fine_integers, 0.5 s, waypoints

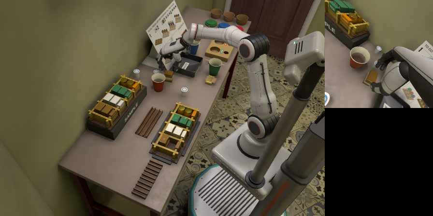R 717 -10 99, 0 0 -100, 84 55 0, 59, tips 21 26 176, 34 107 178, 9 107 178, -14 57 94, -30 55 85. Base. Camera -223 886 1188, 49 -45 -75, -66 -75 1
71723,-1005,9854,-14883,-27601,-3,5926,2115,2610,17638,3369,10664,17811,926,10666,17765,-1426,5683,9390,-3016,5502,8506,0,0,0

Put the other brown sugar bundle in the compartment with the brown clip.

71563,-779,6638,-14884,-27642,9,5952,2127,2584,17639,3368,10669,17808,925,10670,17760,-1436,5731,9356,-2965,5497,8509,11,-10,0
